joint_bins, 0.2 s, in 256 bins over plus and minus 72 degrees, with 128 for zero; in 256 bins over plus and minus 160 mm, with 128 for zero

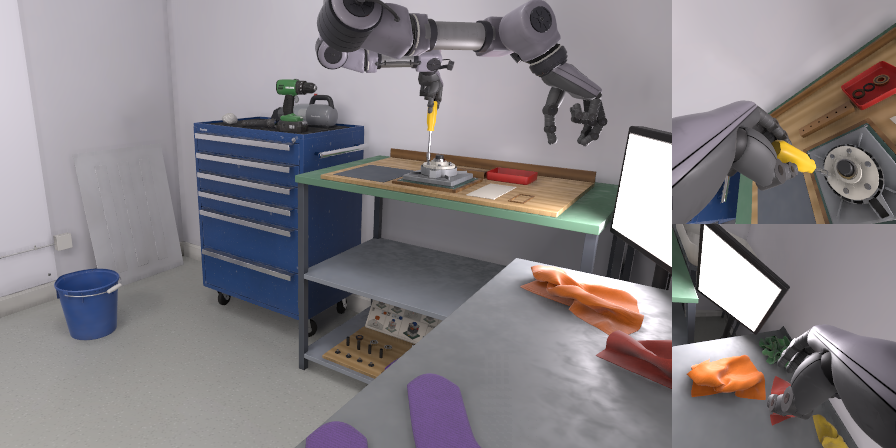R joints -21 28 114 11 -57 26, 380 -400 1120, 0 0 -100, 98 -18 0, 41, tips 15 19 124, 23 75 126, 5 75 125, -11 40 66, -27 38 59. L joints -7 17 99 -17 -77 60, 397 453 1105, -8 3 -100, -56 -83 1, 19, tips 15 -28 124, 22 -64 125, 5 -62 125, -12 -43 56, -28 -40 50. Torso joints 795. Base. Camera -207 -1330 1243, 15 95 -29, 99 -15 1

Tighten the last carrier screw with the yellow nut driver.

128 128 128 128 128 128 111 128 128 128 128 128 128 128 128 128 128 128 128 128 128 128 117 142 135 155 152 92 13 128 128 128 128 128 128 128 128 128 128 128 128 128 128 128 128 128 128 128
